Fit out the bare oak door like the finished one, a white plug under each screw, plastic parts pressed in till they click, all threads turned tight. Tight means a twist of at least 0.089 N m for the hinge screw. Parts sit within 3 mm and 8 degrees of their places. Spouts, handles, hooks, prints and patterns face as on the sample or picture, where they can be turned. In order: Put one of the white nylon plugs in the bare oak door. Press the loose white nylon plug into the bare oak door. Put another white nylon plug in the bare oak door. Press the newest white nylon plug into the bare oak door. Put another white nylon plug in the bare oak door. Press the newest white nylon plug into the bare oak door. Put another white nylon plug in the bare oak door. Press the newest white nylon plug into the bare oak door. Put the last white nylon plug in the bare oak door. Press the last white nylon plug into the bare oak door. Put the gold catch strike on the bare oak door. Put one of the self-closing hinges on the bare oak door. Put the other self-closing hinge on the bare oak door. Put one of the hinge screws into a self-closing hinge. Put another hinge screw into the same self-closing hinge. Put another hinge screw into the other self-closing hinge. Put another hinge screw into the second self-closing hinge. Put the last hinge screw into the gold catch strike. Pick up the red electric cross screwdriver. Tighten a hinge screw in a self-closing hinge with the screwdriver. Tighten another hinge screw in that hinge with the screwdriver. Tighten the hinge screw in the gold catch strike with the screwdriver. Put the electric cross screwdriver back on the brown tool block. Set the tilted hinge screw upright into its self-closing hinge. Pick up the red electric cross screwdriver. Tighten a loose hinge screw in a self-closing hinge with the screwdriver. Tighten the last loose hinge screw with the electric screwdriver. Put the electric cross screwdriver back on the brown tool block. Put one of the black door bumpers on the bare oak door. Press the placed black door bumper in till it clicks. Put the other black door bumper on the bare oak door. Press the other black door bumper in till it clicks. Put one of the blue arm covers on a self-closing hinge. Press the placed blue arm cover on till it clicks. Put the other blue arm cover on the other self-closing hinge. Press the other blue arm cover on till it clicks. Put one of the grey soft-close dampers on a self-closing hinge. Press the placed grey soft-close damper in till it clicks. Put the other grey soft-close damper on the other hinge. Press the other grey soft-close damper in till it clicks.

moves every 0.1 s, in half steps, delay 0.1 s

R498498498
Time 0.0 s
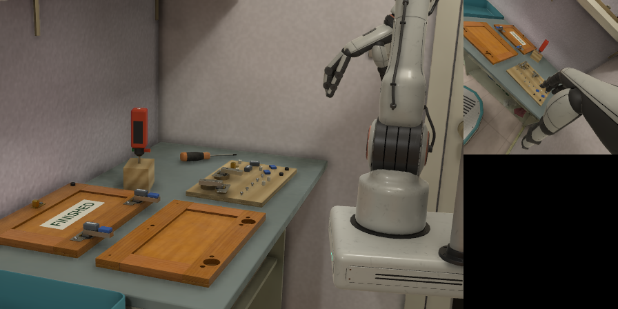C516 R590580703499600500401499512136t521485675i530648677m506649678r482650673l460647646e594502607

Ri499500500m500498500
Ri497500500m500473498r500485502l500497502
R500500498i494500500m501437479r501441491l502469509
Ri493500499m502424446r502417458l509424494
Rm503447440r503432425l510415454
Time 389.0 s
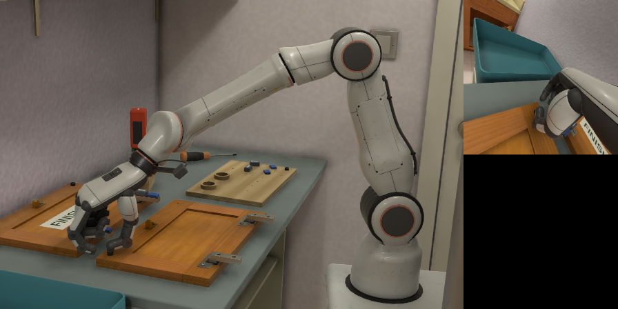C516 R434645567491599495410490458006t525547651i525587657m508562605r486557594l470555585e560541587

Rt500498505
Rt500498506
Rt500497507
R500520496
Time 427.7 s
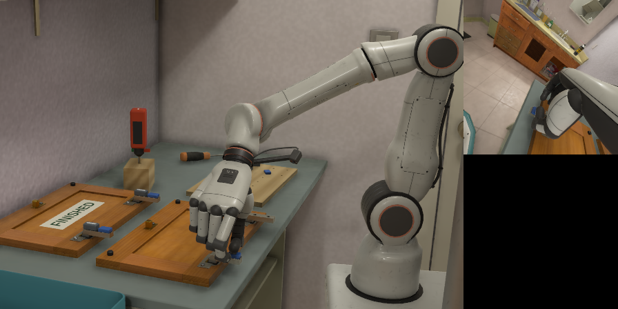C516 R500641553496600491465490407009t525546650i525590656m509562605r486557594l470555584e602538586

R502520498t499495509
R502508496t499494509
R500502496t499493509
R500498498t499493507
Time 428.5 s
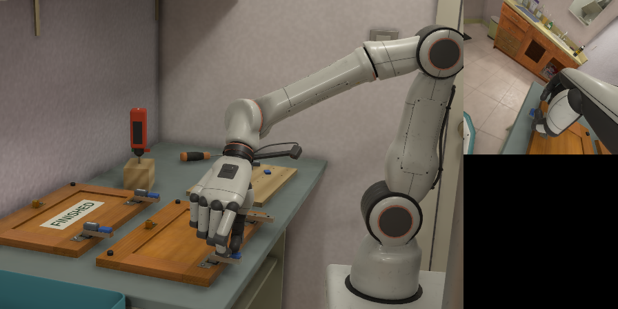C516 R500638554496599490465490407013t524542659i525590656m509562605r486557594l470555584e604538585

R514500575500514498500t500498499
R516502597502518498500t501503496
R519500607502518498500t501505496
R519500611504518496500t501504497
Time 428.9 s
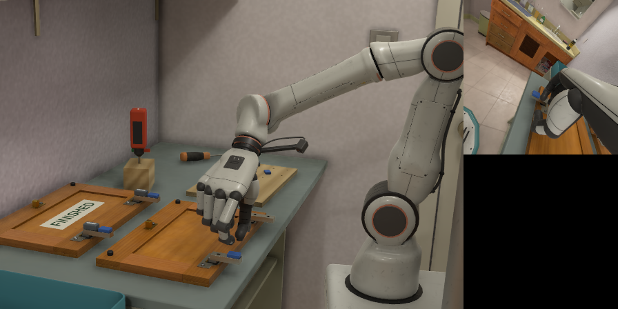C516 R503638571495599490455489412014t524541657i525590656m509562605r486557594l470555584e607539581

R519502611503520494500
R519502611503520494500t500501499
R519502611506518496500
R519500611506518496500
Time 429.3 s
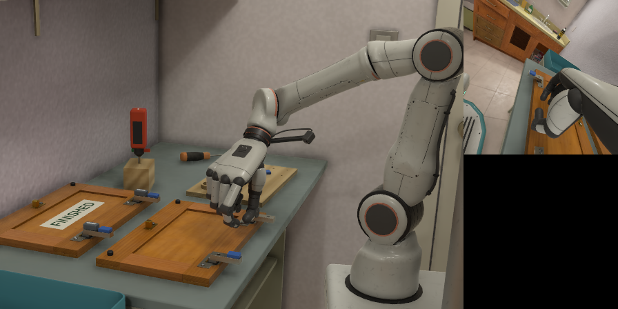C516 R507638595496599490442490419011t524544655i525590656m509562605r486557594l470555584e603538577

R519500611505520494500
R520502613505520494500
R519502611504520496500
R519500611504518496500
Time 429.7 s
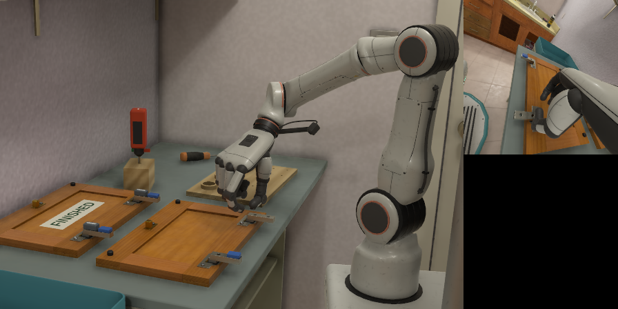C516 R511638618496600492431492428011t524544655i525590656m509562605r486557594l470555584e595537579

R519500609506518496500
R520500613506520496500
R519500611506520496500
R519500611506520496500
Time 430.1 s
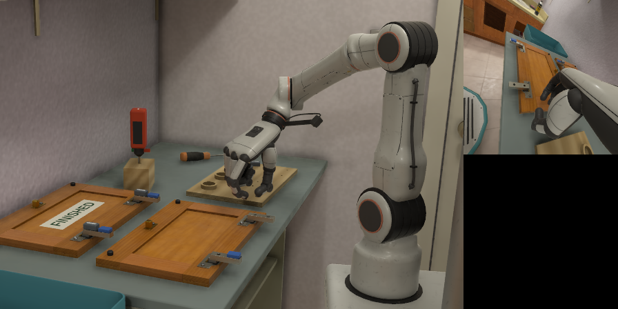C516 R515638642497600493421494439011t524544655i525590656m509562605r486557594l470555584e588537587

R519500611504520498500
R519500609504520498500
R519500611506520497500
R519500609506518497500
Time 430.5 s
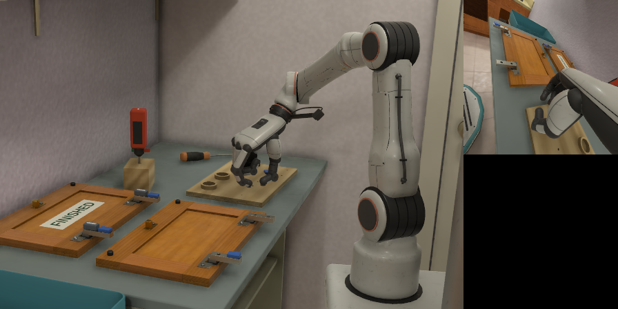C516 R519638666498600495413495452011t524544655i525590656m509562605r486557594l470555584e582538600

R519498609504520498500
R519498609504520498500
R519500609506520497500
R519500609506520497500
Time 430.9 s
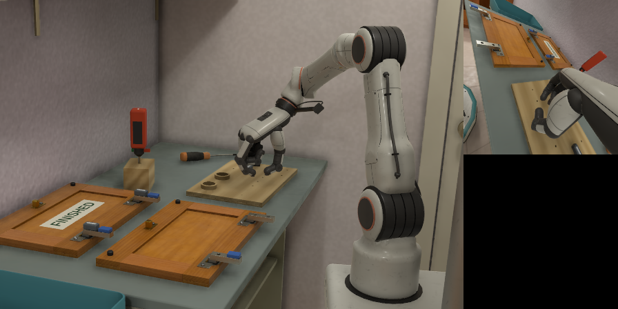C516 R522638689498600496406497465011t524544655i525590656m509562605r486557594l470555584e580541614

R519500609506520497500
R519498609506520499500
R519498609506520499500
R519498601504518500500
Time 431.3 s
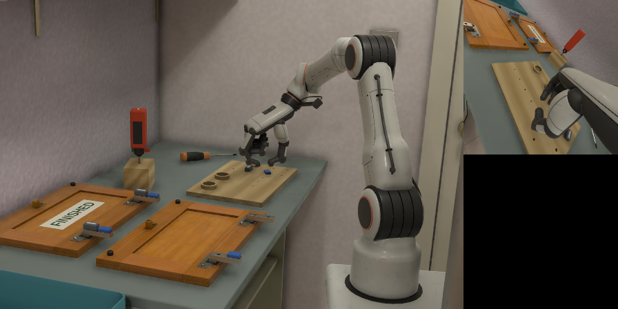C516 R526638713499600497402498479011t524544655i525590656m509562605r486557594l470555584e579547628

R515504585504516498500
R509514559504512500500
R505522534506508499500
R503526514
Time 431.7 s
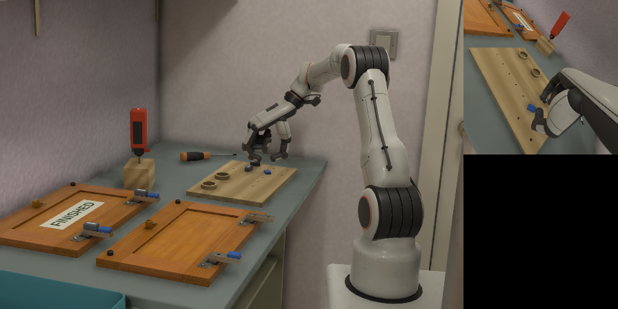C516 R529640729499600498401499489011t524544655i525590656m509562605r486557594l470555584e579554639

R500520502
R500512498
hold
hold
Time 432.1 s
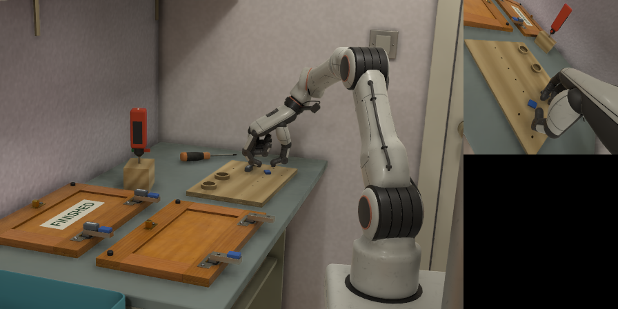C516 R529644730499600500401499490011t524544655i525590656m509562605r486557594l470555584e579555641

hold
hold
hold
R500498496
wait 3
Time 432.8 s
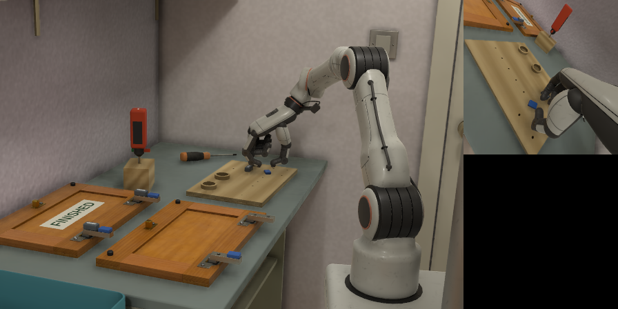C516 R529644730499600500401499490011t524544655i525590656m509562605r486557594l470555584e579555640

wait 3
R501500494500496500500
R501502490500494500500
R503506486500494500500
R503510486500494500500
R503512488500496500500
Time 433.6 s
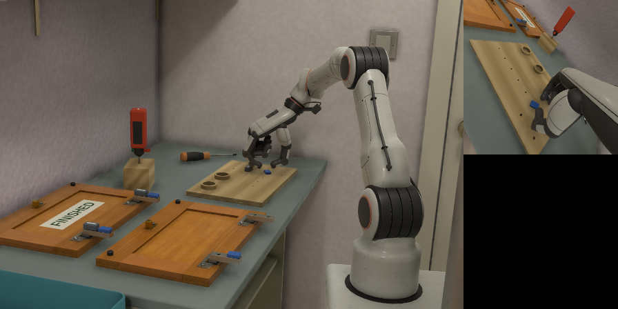C516 R529645728499600500401499486011t524544655i525590656m509562605r486557594l470555584e579555640

R501512490
hold
R500500498
hold
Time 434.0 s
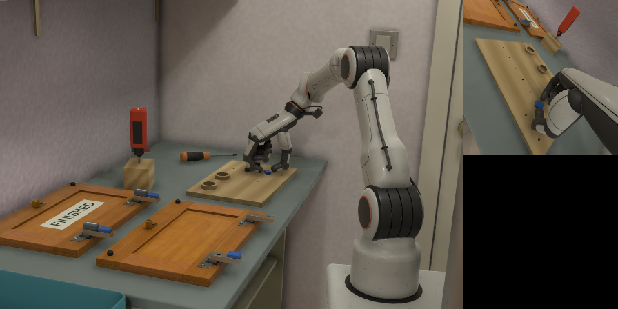C516 R530647726499600500401499484011t524544655i525590656m509562605r486557594l470555584e579554639

hold
Rt500502500i500497500
Rt500504500i501495500
hold
Rt500503500i501495500
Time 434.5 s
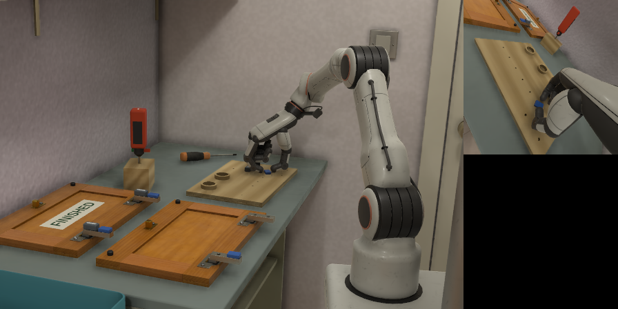C516 R530647727499600500401499484007t524547655i525587657m509562605r486557594l470555584e579555640

Rt500502500i500495500
Rt500502500i500495500
Rt500503500i500495500
Rt500500499i500498499r500500499
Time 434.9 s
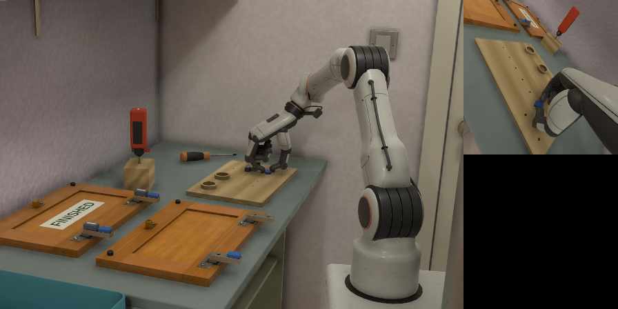C516 R530647727499600500401499484002t524549655i526583657m509562605r486557594l470555584e579555640

Rt501502498i501497498m500500496r500500496l501501497
Rl501501496
Rt500505498i500496498m500500495r500500496
Ri500496498m500500495r500500496l501501496
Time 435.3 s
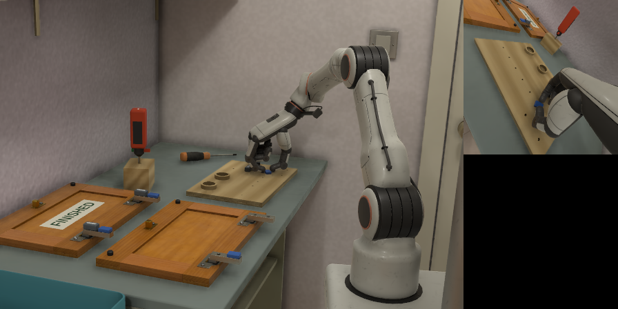C516 R530647727499600500401499484002t525548654i526582657m509562601r486557591l470556581e579555640

Rt500504499r500500496
Rm500500496r500501496l500501497
Rm500500496r500501496l500501497
hold
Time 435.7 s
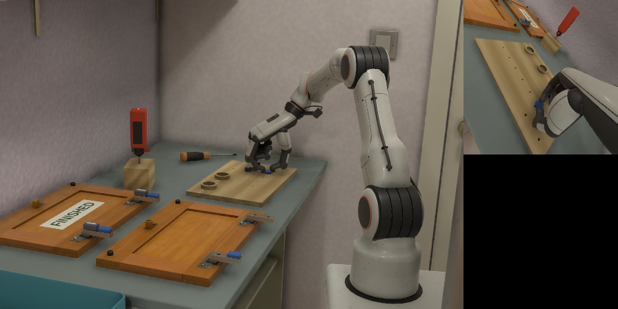C516 R530647727499600500401499484002t524548654i526582657m509562596r486557586l470558577e579555640

R500498498m500501497r500501497l500501497
R500494498
R500490498m500501498r499502498
R500486498
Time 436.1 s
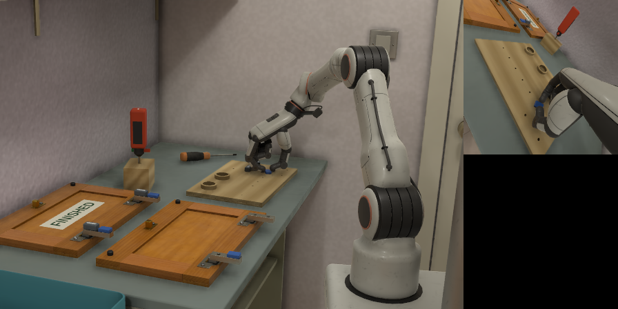C516 R530647727499600500401499484003t524548655i526582657m509563592r486558583l469559574e579554639

R500482498
R500478498
R500468496500498500500
R499460492
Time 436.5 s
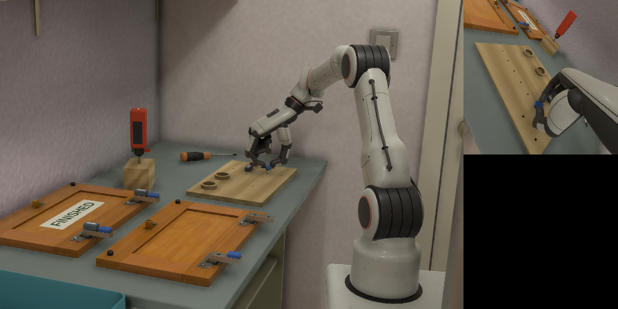C516 R530642726499600500401499484003t524548655i526582657m509563591r486559582l469559574e579554639

R498466476500494500500
R495480460500490498500
R493490440500484498500
R492496424500480500500
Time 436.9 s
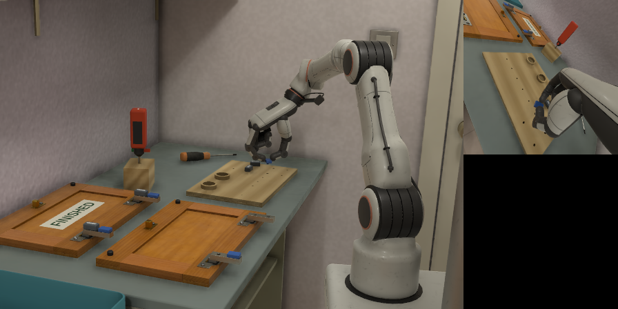C516 R529637722500600500402500480003t524548655i526582657m509563591r486559582l469559574e579551635

R490498407502476500500
R487498395502472498500
R487498391500470498500
R487500389498470498500
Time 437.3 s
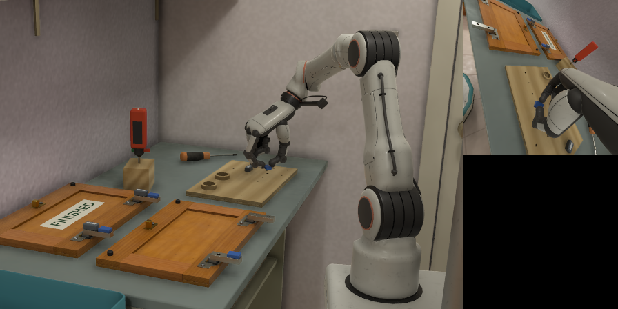C516 R527636700500600503408501461003t524548655i526582657m509563591r486559582l469559574e579544622

R489498389498472498500
R487498391498472498500
R487498393498472496500
R487500391498470496500
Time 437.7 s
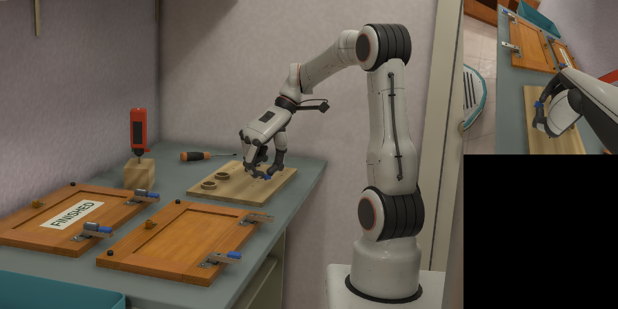C516 R525637677501600504418503442003t524548655i526582657m509563591r486559582l469559574e581539608

R487498389498470498500
R489500391498472498500
R489500389498472498500
R487500391498470498500
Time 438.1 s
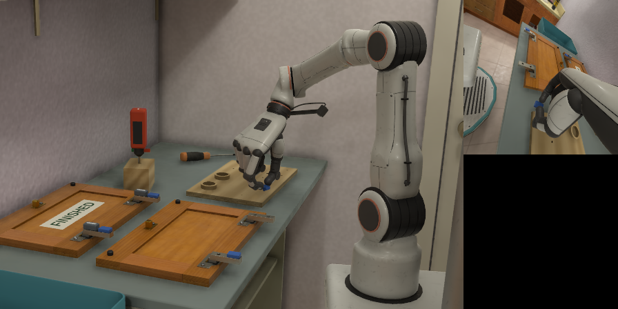C516 R522637654502600506433505426003t524548655i526582657m509563591r486559582l469559574e584537594

R487498393498470496500
R487498395498472496500
R490500403498476498500
R491500414498480498500
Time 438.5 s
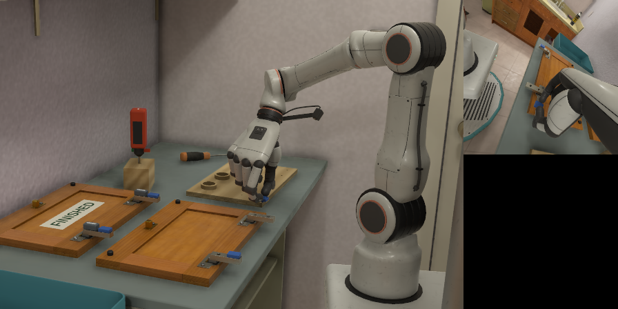C516 R520637631503600507450508414003t524548655i526582657m509563591r486559582l469559574e590537583

R493500436498484498500
R494500454496488500500
R496502474496494500500
R497506488
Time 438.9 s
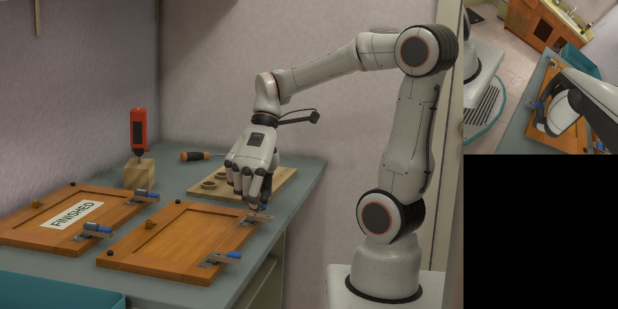C516 R519637618503600508460508409003t524548655i526582657m509563591r486559582l469559574e596537579

hold
hold
hold
R500500500500498500500
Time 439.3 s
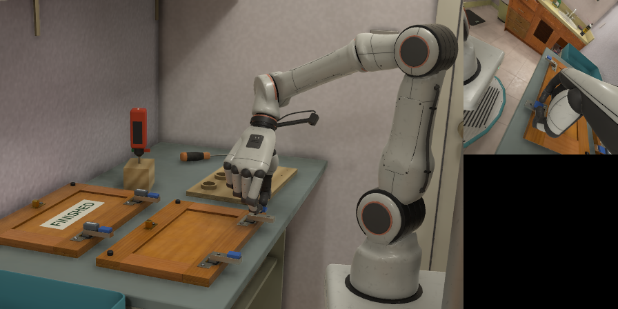C516 R519638618503600507460508408003t524548655i526582657m509563591r486559582l469559574e595537580

hold
hold
R502498500
hold
hold
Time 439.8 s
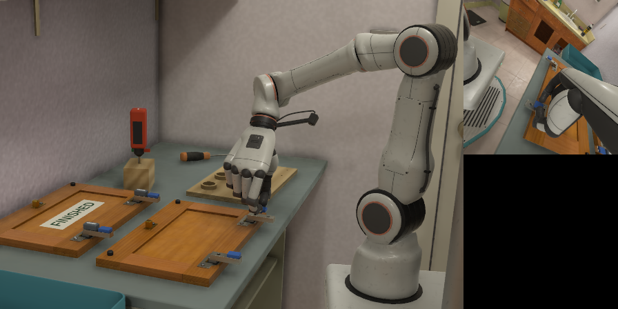C516 R518638618503600507461508408003t524548655i526582657m509563591r486559582l469559574e595537580

hold
hold
hold
R500500502
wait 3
R508502497
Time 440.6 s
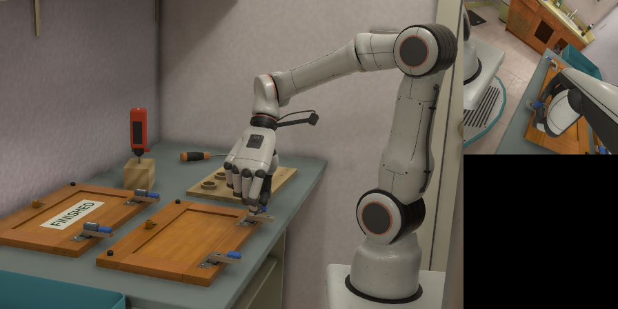C516 R519638618503600507461508408003t524548655i526582657m509563591r486559582l469559574e595537580

R516502495
R522502494
R520502494
R512504497
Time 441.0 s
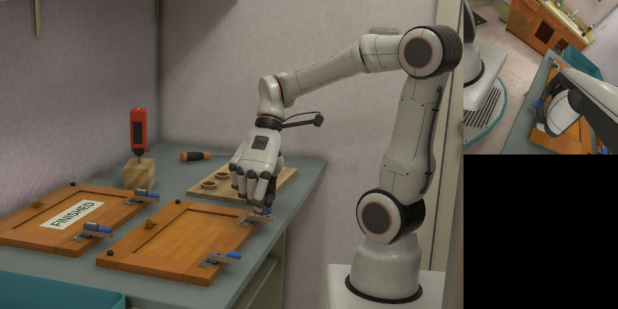C516 R522638617503600507461508408003t524548655i526582657m509563591r486559582l469559574e597538578

hold
R500502500
hold
hold
hold
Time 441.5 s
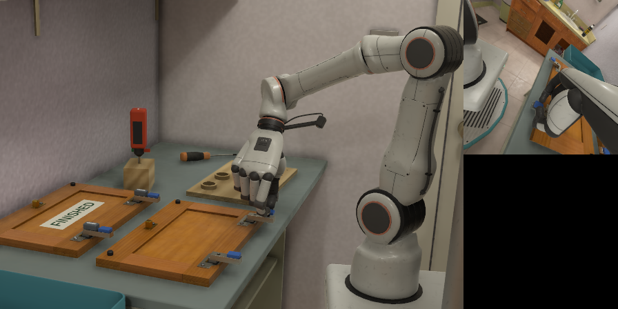C516 R523639616503600507461508408003t524548655i526582657m509563591r486559582l469559574e598538577

R500500500
R500502500
R500504500
R500506500
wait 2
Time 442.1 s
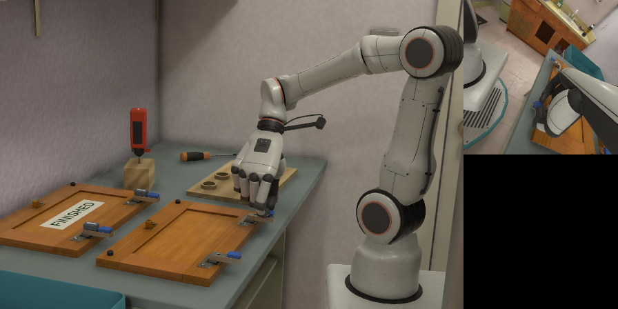C516 R523640616503600507461508408003t524548655i526582657m509563591r486559582l469559574e597538577

hold
R500500500
R500502500
hold
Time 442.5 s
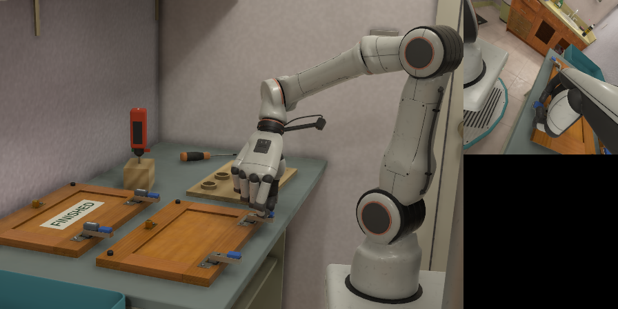C516 R523640616503600507461508408003t524548655i526582657m509563591r486559582l469559574e597538577

R500502500
hold
hold
Rt501503499i501497499
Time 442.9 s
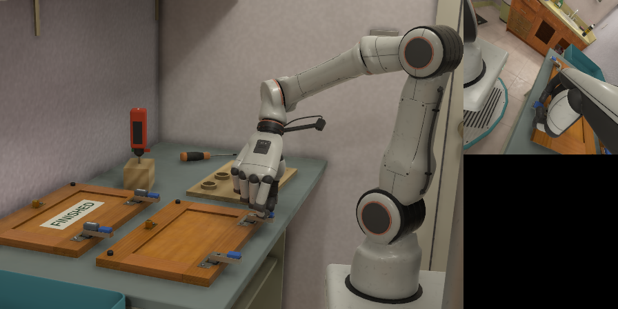C516 R523641616503600507461508408003t524548655i526582657m509563591r486559582l469559574e597538577

Rt500501500i500499500
Rt500499500i500501500
Rt500498500i500502500
Rt500497500i500503500
